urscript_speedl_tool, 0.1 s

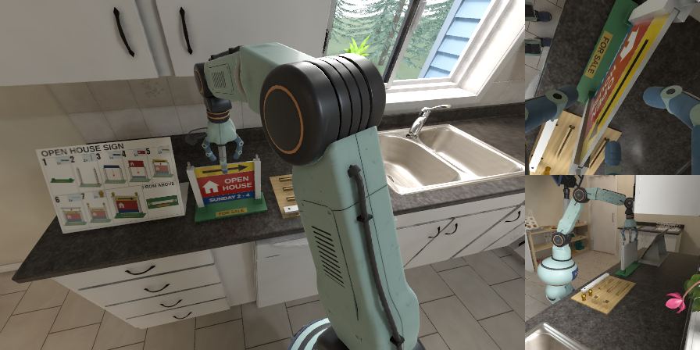R -123 392 517, -3 100 4, -15 -4 99, 71, tips 0 -45 146, 36 21 146, -37 22 147. Base. Head -37 41. Camera 634, 0 66 75, 100 0 0

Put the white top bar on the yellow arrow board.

speedl(in_tool([-0.059, -0.124, -0.040, -0.63, 0.27, -0.15]), a=5)
rq_move(122)
set_thumb([0.000, 0.000, 0.000])
set_index([0.000, 0.000, 0.000])
set_middle([0.000, 0.000, 0.000])
set_base([0.000, 0.000, 0.00])
set_head([0.00, 0.00])
